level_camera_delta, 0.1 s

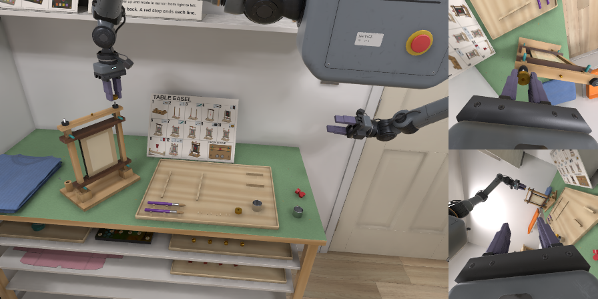R 441 487 1010, -99 -10 -3, -10 86 50, 56. L -380 415 1017, -1 100 1, -60 0 -80, 25. Base. Camera 1593, 3 52 85, 100 -5 0

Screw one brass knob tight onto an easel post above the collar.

R500500500500500500500 L500502500500500500476 B500500500
